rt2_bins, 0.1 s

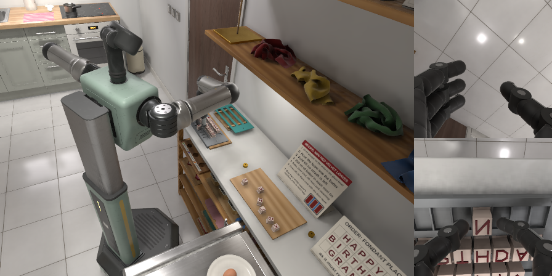R 540 -32 71, 1 6 -100, 33 94 6, 31, tips 0 -25 145, 23 92 137, 0 23 146, -23 93 137. L 250 700 -5, -1 0 -100, -19 98 0, 40, tips 0 29 145, 23 -28 147, 0 -28 147, -23 -28 147. Base. Camera -474 -856 1104, 60 45 -66, 64 -76 6

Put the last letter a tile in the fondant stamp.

0 128 128 130 128 128 128 191 128 128 128 128 129 127 128 128 128 128 129 127 128 128 128 128 128 128 174 128 128 128 128 128 128 128 128 128 128 128 128 128 128 128
